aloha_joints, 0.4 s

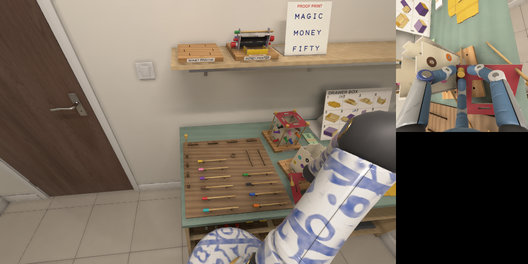R joints 45 29 3 128 -155 25 -31, 424 -394 918, 41 -60 -68, -60 38 -70, 24, tips 0 -21 147, 17 10 146, -16 9 146. Torso joints 533. Base. Head -2 43. Camera 23 149 1563, 73 -2 -68, -3 -100 0
[0.791, 0.500, 0.048, 2.231, -2.710, 0.436, -0.542, 0.17, 0.000, -0.021, 0.147, 0.017, 0.010, 0.146, -0.016, 0.009, 0.146, 0.533, 0.000, 0.000, 0.000, -0.029, 0.753]

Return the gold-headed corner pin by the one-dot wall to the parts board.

[0.792, 0.501, 0.048, 2.231, -2.710, 0.437, -0.541, 0.08, 0.000, -0.012, 0.147, 0.011, 0.007, 0.146, -0.011, 0.007, 0.146, 0.533, 0.000, 0.000, 0.000, -0.030, 0.753]
